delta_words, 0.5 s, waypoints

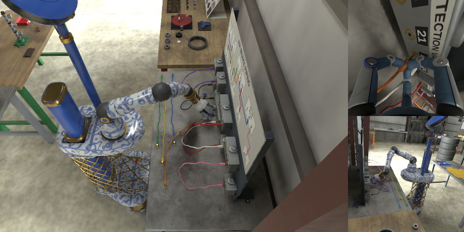R 209 1232 894, 66 68 -32, 33 -64 -69, 10, tips 0 -14 133, 10 5 128, -10 9 133. Base. Camera 1305, -2 81 59, 100 3 0

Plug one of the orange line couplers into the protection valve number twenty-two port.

R right 5 up 3 away 3 ccw 2 tipright 3 close 10t500506496i498499499m506493495 B500500500
